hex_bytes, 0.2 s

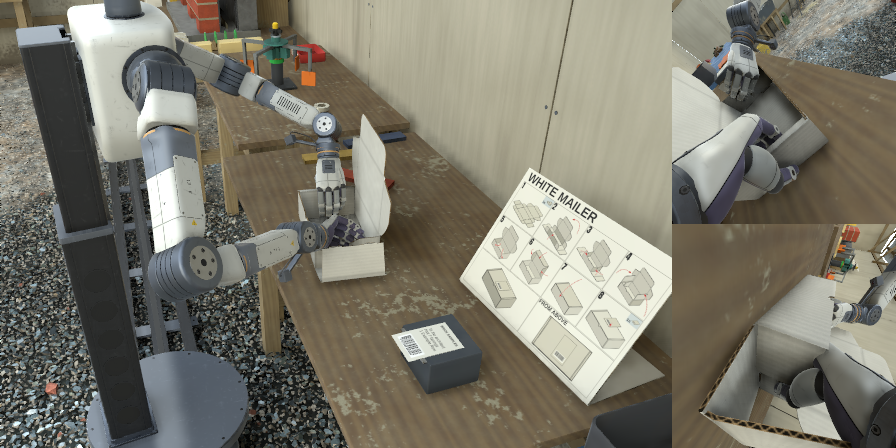R 55 841 1274, 86 48 18, -25 8 97, 0, tips 14 38 124, 18 50 125, 4 50 125, -13 48 122, -28 49 109. L -25 862 1500, 0 100 -2, -7 2 100, 23, tips 18 -26 124, 21 -65 126, 4 -63 126, -13 -61 121, -27 -57 109. Base. Camera 883, 0 52 86, 100 -1 0

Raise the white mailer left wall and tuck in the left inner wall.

800800800800800800FFF800800800800800800800800800800800800800800800800800800800800800EC07F47E37F280280D7F37FE80E7FF800800800800800800800800800
